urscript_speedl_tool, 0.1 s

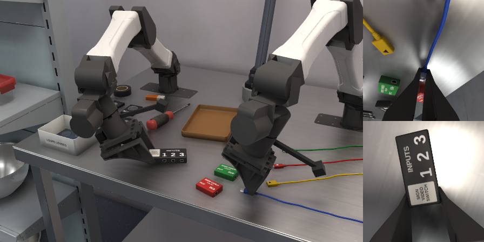R -90 526 853, 40 92 1, 2 0 -100, 43. L 135 530 706, -36 92 16, -40 0 -92, 10. Camera 548, -2 46 89, 100 3 0

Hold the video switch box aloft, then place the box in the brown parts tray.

speedl(in_tool([0.150, -0.026, -0.169, -0.07, -0.51, -0.83]), a=5) # right
rq_move(123) # right
speedl(in_tool([-0.155, -0.216, -0.139, -0.27, -0.02, 0.48]), a=5) # left
rq_move(238) # left
